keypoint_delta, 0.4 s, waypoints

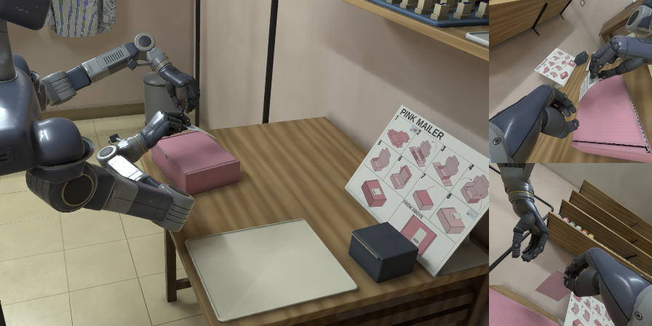R -143 641 1364, 82 26 50, 21 -97 15, 0, tips 14 42 124, 23 53 126, 6 54 125, -10 43 56, -22 41 51. L -156 642 1490, 26 95 -17, -80 31 51, 12, tips 15 -33 125, 21 -61 125, 4 -60 126, -12 -61 122, -28 -63 109. Base. Camera 1596, 3 49 87, 100 -5 0

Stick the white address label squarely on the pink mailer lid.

R506529503500501501500501501t501510496i499493498m500495498r500499500l500500500 L546527457505498499498501503t500500500i500500501m500500500r500500500l500500500 B500500500
